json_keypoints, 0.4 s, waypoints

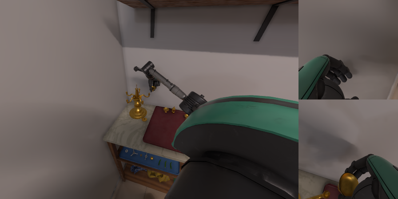R 523 -577 224, -1 0 -100, 26 -97 0, 23, tips 16 24 124, 24 66 125, 6 58 125, -10 43 56, -22 42 51. L 268 230 -13, -3 4 -100, -100 4 3, 39, tips 15 -20 124, 21 -74 125, 4 -74 126, -12 -75 122, -28 -76 109. Base. Head -46 34. Camera 71 -64 602, 57 -59 -57, -72 -70 1
{"right": {"points": [524.9, -577.0, 343.9, 518.0, -556.4, 223.9, 529.0, -597.9, 223.8], "thumb": [15.5, 23.9, 124.2], "index": [24.0, 65.9, 125.4], "middle": [5.7, 57.7, 124.8], "ring": [-10.1, 42.6, 55.9], "little": [-22.3, 41.5, 50.7]}, "left": {"points": [271.6, 224.7, 106.6, 238.3, 231.3, -12.2, 297.1, 228.6, -14.2], "thumb": [14.7, -19.7, 124.3], "index": [21.0, -73.6, 125.4], "middle": [4.1, -73.6, 125.5], "ring": [-12.4, -74.6, 121.7], "little": [-27.6, -76.5, 109.2]}, "base": [0.0, 0.0, 0.000], "head": [-0.798, 0.595]}

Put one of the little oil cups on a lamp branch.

{"right": {"points": [526.9, -574.0, 343.0, 522.4, -560.1, 223.1, 529.7, -587.4, 223.0], "thumb": [16.2, 34.2, 122.2], "index": [23.3, 61.0, 124.4], "middle": [5.5, 52.5, 122.4], "ring": [-10.0, 42.2, 56.1], "little": [-22.0, 41.5, 50.6]}, "left": {"points": [271.7, 225.0, 106.6, 238.3, 231.5, -12.2, 297.2, 228.8, -14.2], "thumb": [14.8, -19.3, 124.5], "index": [20.9, -73.8, 125.5], "middle": [4.1, -73.7, 125.2], "ring": [-12.5, -75.0, 121.7], "little": [-27.5, -76.6, 109.1]}}
